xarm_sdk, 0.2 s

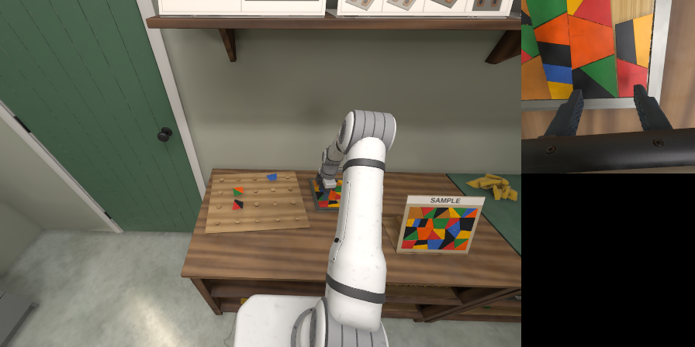R 638 -128 831, -1 -4 -100, -99 -10 1, 56. Base. Camera 5 152 1568, 72 2 -70, 3 -100 0
arm.set_servo_cartesian([638.3, -128.0, 830.5, 179.2, -2.4, -84.1])
arm.set_gripper_position(430)
base.move(0.0, 0.0, 0.0)

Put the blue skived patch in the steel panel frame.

arm.set_servo_cartesian([669.6, -70.0, 832.2, 179.2, -1.9, -81.6])
